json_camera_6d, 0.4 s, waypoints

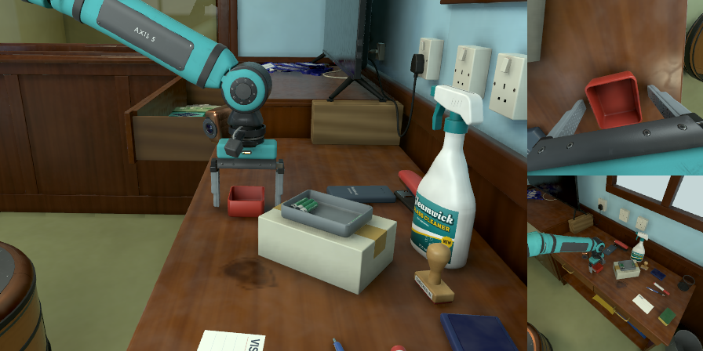R -32 49 908, -1 94 34, -100 -2 2, 110. Camera 376, 1 -94 -34
{"arm": {"position": [-0.032, 0.049, 0.908], "rotation": [-0.025, 0.341, -0.940, -1.000, -0.019, 0.020], "gripper": 0.110}}

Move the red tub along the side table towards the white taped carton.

{"arm": {"position": [-0.033, 0.039, 0.904], "rotation": [-0.025, 0.341, -0.940, -1.000, -0.019, 0.020], "gripper": 0.110}}
